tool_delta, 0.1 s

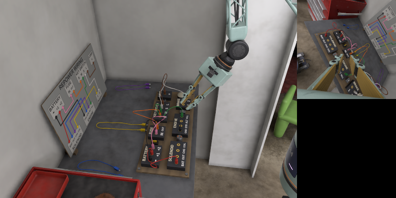R 147 792 985, -59 81 -6, -60 -39 70, 29. Base. Camera 1027, -3 61 79, 100 6 0

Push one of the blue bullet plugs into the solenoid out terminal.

R523509509509486486500 B500500500
